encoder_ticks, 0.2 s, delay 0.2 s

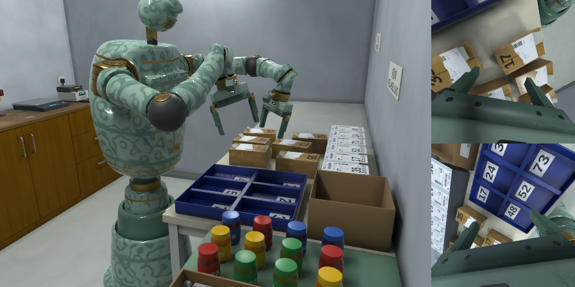R joints 85 32 -63 124 126 -137 5, 440 -107 222, 26 7 -96, -74 -63 -24, 110. L joints 99 31 -93 89 139 -116 -29, 488 149 144, -23 2 -97, -78 59 20, 98. Torso joints 290. Base. Camera 745 -1069 475, -35 89 -30, 93 36 -2
3015,2416,1327,3457,3481,494,2105,110,3172,2396,986,3063,3627,731,1719,98,290,0,0,2048

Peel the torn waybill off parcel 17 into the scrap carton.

3015,2416,1327,3457,3481,494,2106,110,3097,2423,1053,3116,3661,682,1464,95,290,0,0,2048
